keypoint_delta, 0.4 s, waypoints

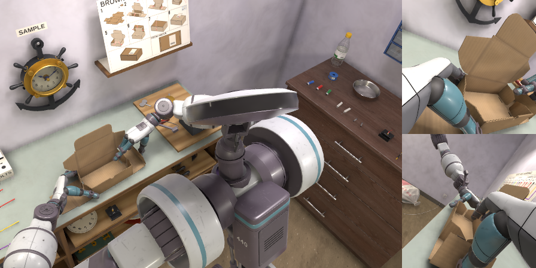R -172 1303 1028, -35 89 -31, -67 -46 -59, 82, tips 21 -14 152, 21 123 155, 8 54 93. L -323 1337 898, 70 47 54, 61 0 -79, 119, tips 21 16 151, 30 -133 152, 6 -122 154. Base. Camera 1367, 8 74 67, 99 -11 0

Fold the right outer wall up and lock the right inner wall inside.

R500476499450480456485462487t500516504i500500500m500499501 L502501501493500509507501491t501493502i500502501m500502500 B500500500
